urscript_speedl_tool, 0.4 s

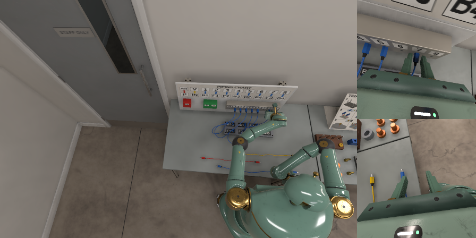R 645 1466 186, 70 71 -8, -12 0 -99, 48. L 537 1359 630, 7 74 67, 99 0 -11, 22. Base. Camera 1520, -8 91 40, 100 8 0

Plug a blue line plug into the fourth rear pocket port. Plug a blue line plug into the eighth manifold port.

speedl(in_tool([0.000, 0.003, 0.000, 0.00, 0.00, 0.00]), a=5) # right
rq_move(143) # right
speedl(in_tool([-0.065, -0.057, -0.150, 0.20, 0.00, -0.23]), a=5) # left
rq_move(192) # left
set_base([0.000, 0.000, 0.000])
